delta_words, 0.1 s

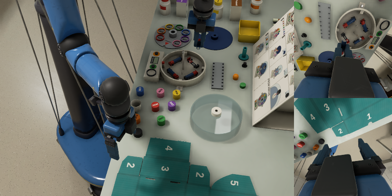R -122 969 692, 0 100 0, -45 0 -89, 94. L 143 987 1147, -6 100 -4, -98 -5 18, 13. Base. Camera 1113, -4 75 66, 100 5 0

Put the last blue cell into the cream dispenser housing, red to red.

L left 15 down 22 away 7 tipaway 1 ccw 17 tipleft 1 close 5 B500500500
